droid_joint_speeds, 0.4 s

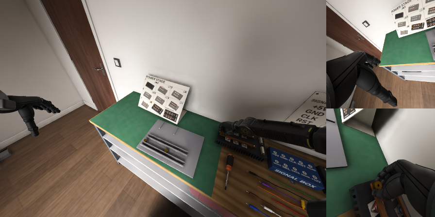R joints 95 72 -132 89 67 -19 35, 518 -451 84, 0 -1 -100, 100 3 0, 16, tips 13 24 105, 20 52 106, 5 52 106, -8 34 56, -18 33 50. L joints 154 85 -128 127 86 -80 42, 425 331 404, 0 0 -100, -100 0 0, 81, tips 13 10 103, 18 -89 104, 3 -90 105, -11 -90 102, -24 -88 86. Torso joints 836. Base. Camera 137 -11 663, 75 -10 -65, -13 -99 0

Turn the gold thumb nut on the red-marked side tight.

[-0.32, -0.01, 0.45, 0.23, -1.08, -0.79, 1.75, 1.00, 0.000, 0.008, -0.005, 0.000, -0.005, -0.002, 0.000, -0.004, -0.003, 0.000, 0.000, -0.008, 0.002, 0.000, -0.007, 0.00, 0.00, 0.00, 0.00, 0.00, 0.00, 0.00, 0.00, 0.000, 0.000, 0.000, 0.000, 0.000, 0.000, 0.000, 0.000, 0.000, 0.000, 0.000, 0.000, 0.000, 0.000, 0.000, 0.000, 0.000, 0.000, 0.000]
